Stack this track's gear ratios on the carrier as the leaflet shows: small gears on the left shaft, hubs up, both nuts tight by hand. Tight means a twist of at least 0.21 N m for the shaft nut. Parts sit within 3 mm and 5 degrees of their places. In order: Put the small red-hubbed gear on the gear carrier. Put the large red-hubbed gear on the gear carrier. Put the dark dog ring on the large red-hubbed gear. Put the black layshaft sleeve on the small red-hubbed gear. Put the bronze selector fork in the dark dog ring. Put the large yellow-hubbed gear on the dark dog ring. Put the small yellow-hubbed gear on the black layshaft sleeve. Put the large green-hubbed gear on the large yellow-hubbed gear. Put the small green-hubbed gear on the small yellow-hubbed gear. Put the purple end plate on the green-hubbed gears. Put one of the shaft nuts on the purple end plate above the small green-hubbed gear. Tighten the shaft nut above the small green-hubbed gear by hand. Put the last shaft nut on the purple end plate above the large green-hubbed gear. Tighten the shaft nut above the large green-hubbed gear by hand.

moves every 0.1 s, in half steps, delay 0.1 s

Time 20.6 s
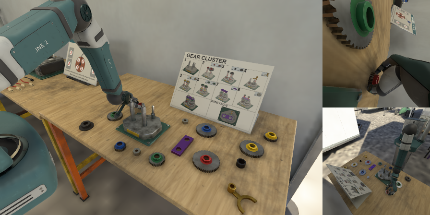C532 R470629462566567534454500589020t515522624i515571625m506544568e440509387

R500474500m500500497e500474500
R500458500m500500497e500460500
R500452500m500501498e500454500
R500456500t501510498i501490498e500456500
R500466500t500512497i501488497m500501499e501466503
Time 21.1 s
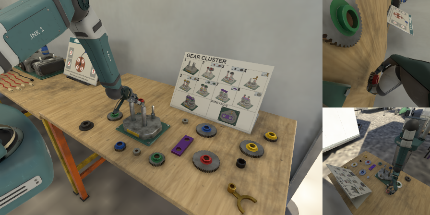C532 R470620462566567534454500589021t515522624i516572625m506544563e440499387

R501482498t501515496i502485496
Rt501517496i502483496
Rt501519495i502482495
hold
hold
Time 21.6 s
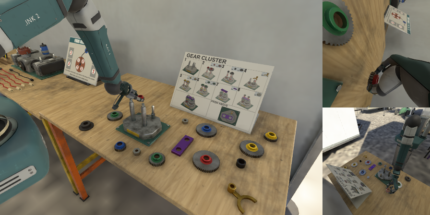C532 R470617462566567534454500589020t515523624i516571625m506545563e440497387

R498476475
R495452449501502498500
R492434430
R494428422500504500500
R495426419
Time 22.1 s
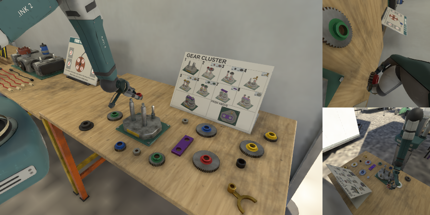C532 R468606450567567534455500589020t515523624i516571625m506545563e439482380

R494428416500504500500
R495438410500506500500
R494450407
R494470416498504499500
R495486434500504500500
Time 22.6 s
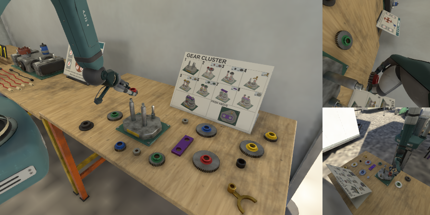C532 R465589427568567531459500591020t515523624i516571625m506545563e437465366

R500496462
hold
R503500497
hold
hold
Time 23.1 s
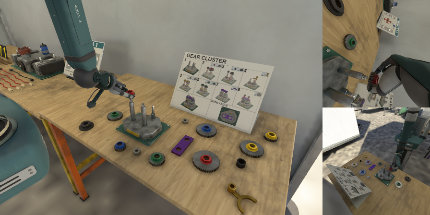C532 R465589420568567530460500592020t515523624i516571625m506545563e438464365

hold
R501516498
R502534496
R501540498
R500538500500500500500
R500544500
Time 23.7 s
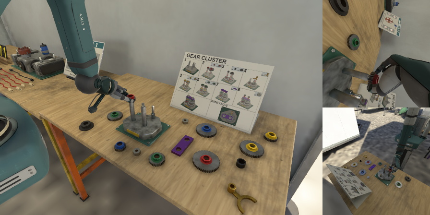C532 R465596420568567530460500592020t515523624i516571625m506545563e440471371

R500554500
R500562500
R498564499
R498564499
R498558499
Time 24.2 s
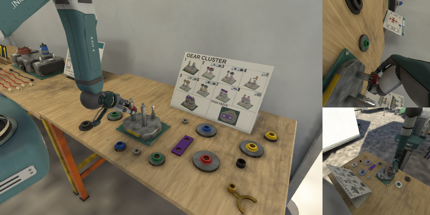C532 R465611420568567530460500592020t515523624i516571625m506545563e444487381

R500544500
R500526500
R499512497
hold
hold
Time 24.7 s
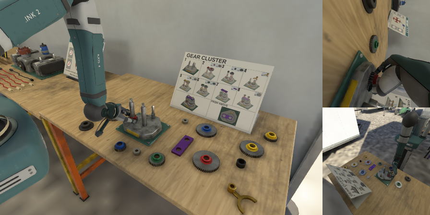C532 R465620420568567530460500592020t515523624i516571625m506545563e445494384

Rt501513497i502486497
R500498500t500505499i500495499
Rt500499500i500501500
Rt500497500i500503500
Rt500495500i500505500
Rt500494500i500506500m500499505
Ri500503500m500499506
Rm500500506
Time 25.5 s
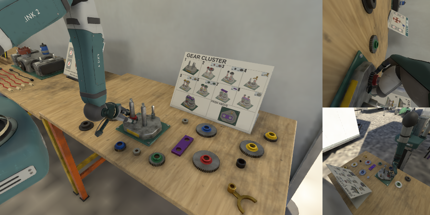C532 R465620420568567530460500592029t515517624i515578625m506544565e445493384

Rm500500506
Rm500500505
Rm500500504
Rm500500502
hold
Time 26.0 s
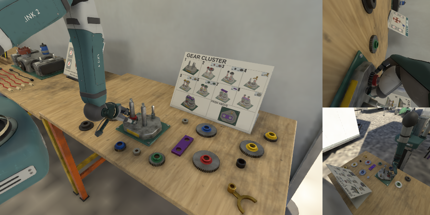C532 R465620420568567530460500592031t515515624i515578625m506544574e445493384

hold
R500466500
R500430500499500502500
R502406496499502502500
R504402495501502503500
R505438498
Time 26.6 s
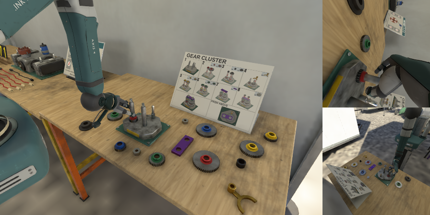C532 R465604420568567529461500592031t515515624i515578625m506544574e442475374

R503480499
R502498501
R502500501500500500500
hold
Rt500497501i499504501
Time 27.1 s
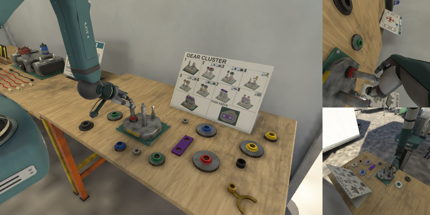C532 R466599419568568529462499592031t515515624i515578625m506544574e441473372

Rt500489501i499513501
Rt500480501i500521500
Rt501477499i501522498
Rt500484497
hold
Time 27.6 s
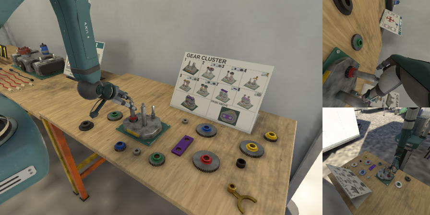C532 R466599419568568529462499592066t515492624i515602625m506544574e441473372

hold
Rt500499500
Rt502499500
Rt500499500
hold
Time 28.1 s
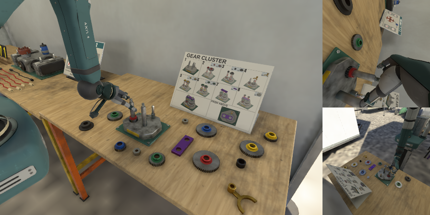C532 R466599419568568529462499592071t516488623i516604624m506544574e441473372

Rt499503501i499498501
R508486497502506505500t500512502i500487501
R520466489504514511500i500488501
R530464483508522517500t500512500i500489495
R537476477508526521500t500509495i500490487
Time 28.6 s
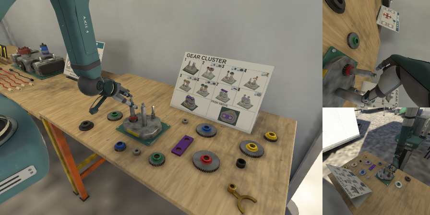C532 R469594417565572525471493595052t515500625i515589625m506544574e442468367

R541488477509528524500t500509491i501488483
R542496475510530522500t501512483i501492487
R542498475511528520500t500510486i500497494
R540498474512528521500t500504492i500499499
R541498473512530521500t499499501i500498500
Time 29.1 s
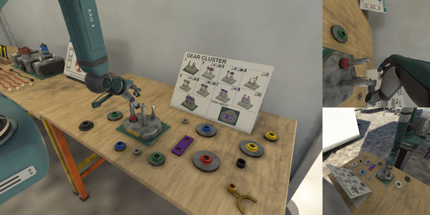C532 R479593411554582516500481598029t516516608i516577607m506544574e447465362

R541502473512530521500t500503501i501494499m500500498
R541506473512530521500t500502499i500498499m500499500
R541510473513530519500t500506497i500497499m500500498
R542512471513528519500t500500498i499503501m500500501
R542514471513528519500
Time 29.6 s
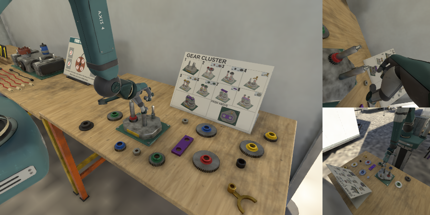C532 R489595403541590514531472591024t516519607i517573607m506544573e455467359

R540514470514530517500
R540516470516530518500
R540516470516530518500i500501500
R541516468514528517500
R539516467515528516500
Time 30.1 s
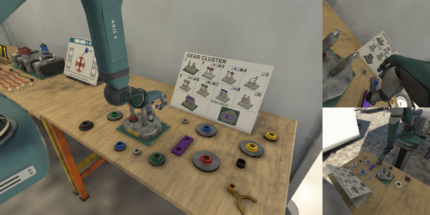C532 R498599396530594517557468575027t516517607i516576608m506544574e461470357

R539516467517530516500
R539516467517530516500
R539516467518530515500
R538516465518530515500
R536516464518530515500
